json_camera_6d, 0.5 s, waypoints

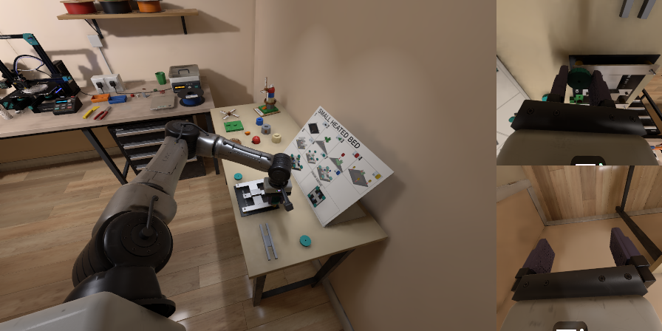R 218 472 269, 0 71 70, -30 -67 68, 94. L 106 130 736, 0 71 71, -100 4 -4, 36. Base. Head 73 45. Camera 1462, 0 -71 -70
{"right": {"position": [0.218, 0.472, 0.269], "rotation": [-0.953, 0.215, -0.215, -0.305, -0.668, 0.679], "gripper": 0.094}, "left": {"position": [0.106, 0.130, 0.736], "rotation": [0.056, 0.704, -0.708, -0.998, 0.042, -0.037], "gripper": 0.036}, "base": [0.000, 0.000, 0.000], "head": [1.272, 0.780]}

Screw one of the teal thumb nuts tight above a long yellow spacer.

{"right": {"position": [0.218, 0.472, 0.269], "rotation": [-0.955, 0.209, -0.210, -0.296, -0.671, 0.680], "gripper": 0.094}, "left": {"position": [0.107, 0.137, 0.742], "rotation": [0.056, 0.704, -0.708, -0.998, 0.042, -0.037], "gripper": 0.001}, "base": [0.000, 0.000, -0.001], "head": [1.271, 0.780]}
